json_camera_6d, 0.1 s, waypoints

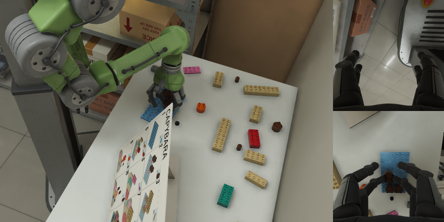R -4 -24 1212, -11 70 70, -89 -38 24, 42, tips 18 -29 147, 18 29 146, -18 18 145, -18 -17 144. L -394 -64 1705, -16 51 84, 17 86 -49, 126, tips 18 74 147, 18 -74 147, -18 -74 147, -18 74 147. Base. Camera 1815, 6 -61 -79
{"right": {"position": [-0.004, -0.024, 1.212], "rotation": [-0.434, 0.604, -0.669, -0.894, -0.380, 0.237], "gripper": 0.042, "thumb": [0.018, -0.029, 0.147], "index": [0.018, 0.029, 0.146], "middle": [-0.018, 0.018, 0.145], "ring": [-0.018, -0.017, 0.144]}, "left": {"position": [-0.394, -0.064, 1.705], "rotation": [0.974, -0.062, 0.219, 0.165, 0.856, -0.490], "gripper": 0.126, "thumb": [0.018, 0.074, 0.147], "index": [0.018, -0.074, 0.147], "middle": [-0.018, -0.074, 0.147], "ring": [-0.018, 0.074, 0.147]}, "base": [0.000, 0.000, 0.000]}

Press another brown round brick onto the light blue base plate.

{"right": {"position": [-0.007, -0.021, 1.217], "rotation": [-0.444, 0.599, -0.667, -0.888, -0.394, 0.237], "gripper": 0.042, "thumb": [0.018, -0.029, 0.147], "index": [0.018, 0.029, 0.146], "middle": [-0.018, 0.005, 0.140], "ring": [-0.018, -0.002, 0.138]}, "left": {"position": [-0.392, -0.065, 1.705], "rotation": [0.973, -0.061, 0.221, 0.166, 0.855, -0.491], "gripper": 0.126, "thumb": [0.018, 0.074, 0.147], "index": [0.018, -0.074, 0.147], "middle": [-0.018, -0.074, 0.147], "ring": [-0.018, 0.074, 0.147]}, "base": [0.000, 0.000, 0.000]}
